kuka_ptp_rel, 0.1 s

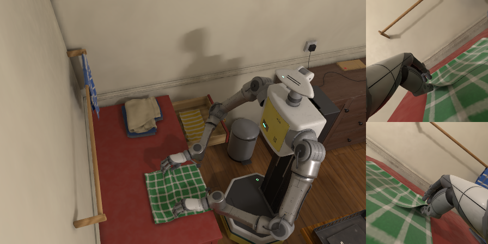R joints 24 30 -56 88 -50 -45 97, 689 -111 835, 66 7 -75, 74 7 67, 16, tips 16 33 135, 25 65 135, 7 66 135, -11 66 131. L joints 24 35 -56 88 -50 -43 100, 689 148 833, 66 -7 -75, -74 8 -66, 14, tips 16 -34 135, 25 -63 135, 6 -65 136, -11 -64 131. Torso joints 765. Base. Camera 866 840 2328, -19 -65 -74, -96 28 0

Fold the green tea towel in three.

R: PTP_REL {A1 -0.54, A2 0.20, A3 -0.01, A4 1.01, A5 0.02, A6 -0.46, A7 -0.47}
R: GRIP(15.6)
L: PTP_REL {A1 -0.52, A2 0.19, A3 -0.01, A4 1.06, A5 0.09, A6 -0.54, A7 -0.54}
L: GRIP(13.6)
L: SET_middle({middle_x 0.0, middle_y -0.5, middle_z -1.0})
L: SET_ring({ring_x 0.0, ring_y -1.1, ring_z 0.0})
